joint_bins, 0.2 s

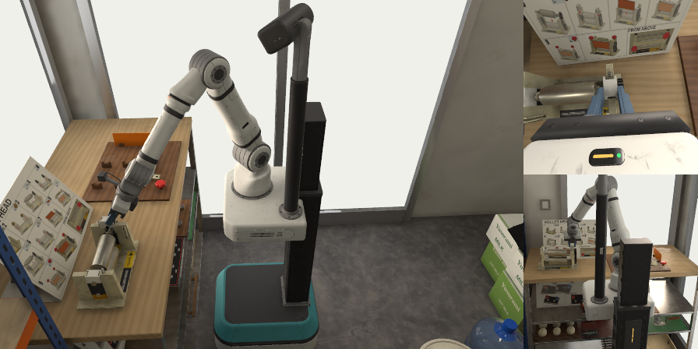R joints -37 17 121 -59 23 88, 528 259 160, 57 1 -82, 1 -100 0, 24. Torso joints 556. Base. Camera 84 1231 1099, -4 -78 -62, -100 4 1

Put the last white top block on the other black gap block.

128 129 129 124 127 132 0 128 128 128 128
